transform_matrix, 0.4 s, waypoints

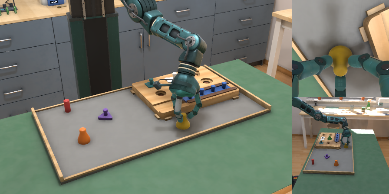R 609 153 55, 0 0 -100, -68 73 0, 29, tips 0 -23 153, 20 12 152, -19 11 152. Base. Camera 1495 -284 699, -82 28 -50, 33 94 -2
matrix: -0.735 -0.678 0.000 0.609 -0.678 0.735 -0.001 0.153 0.001 -0.001 -1.000 0.055; gripper: 0.029; thumb: 0.000 -0.023 0.153; index: 0.020 0.012 0.152; middle: -0.019 0.011 0.152
base: 0.000 0.000 0.000

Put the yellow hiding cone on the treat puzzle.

matrix: -0.736 -0.677 0.006 0.610 -0.677 0.736 -0.001 0.153 -0.004 -0.005 -1.000 0.055; gripper: 0.026; thumb: 0.000 -0.020 0.153; index: 0.018 0.011 0.152; middle: -0.017 0.010 0.152
